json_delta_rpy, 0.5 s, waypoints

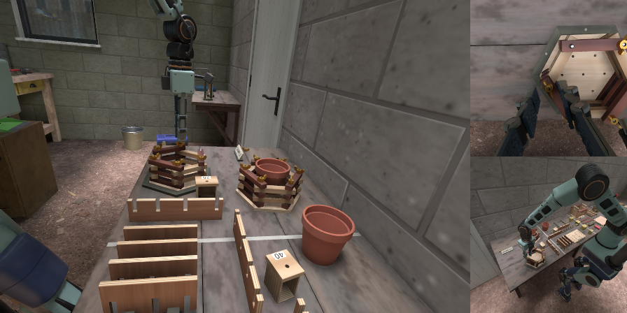R 328 444 117, 0 0 -100, 25 -97 0, 30. Base. Camera 379 -252 334, 16 91 -38, 99 -14 8

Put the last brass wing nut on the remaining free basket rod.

{"arm": {"position": {"x": 0.3, "y": 0.0, "z": 27.7}, "rotation": {"roll": 0.0, "pitch": 0.0, "yaw": -0.1}}, "base": {"forward": -0.1, "left": 0.1, "turn_left": 0.0}}
